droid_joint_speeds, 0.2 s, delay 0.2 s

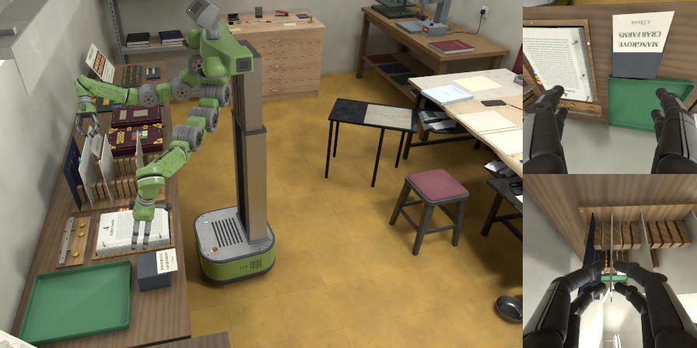R joints 3 36 36 43 97 -134 -110, 663 -50 202, 7 70 -71, -99 10 0, 11, tips 19 -14 147, 18 13 147, -18 14 147, -18 -14 147. L joints 59 76 6 21 67 -129 -104, 484 700 200, 28 -19 -94, 13 98 -16, 126, tips 18 74 147, 18 -74 147, -18 -74 147, -18 74 147. Torso joints 681. Base. Camera 401 1860 1208, -24 -77 -58, -95 31 -1

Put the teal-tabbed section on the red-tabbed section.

[-0.21, 0.10, -0.14, 0.00, -0.24, 0.25, -0.06, 0.91, 0.000, 0.000, 0.000, 0.000, 0.000, 0.000, 0.000, 0.000, 0.000, 0.000, 0.000, 0.000, 0.00, -0.04, 0.05, 0.01, 0.02, -0.03, 0.03, 0.00, 0.000, 0.000, 0.000, 0.000, 0.000, 0.000, 0.000, 0.000, 0.000, 0.000, 0.000, 0.000, 0.000, 0.000, 0.000, 0.00]
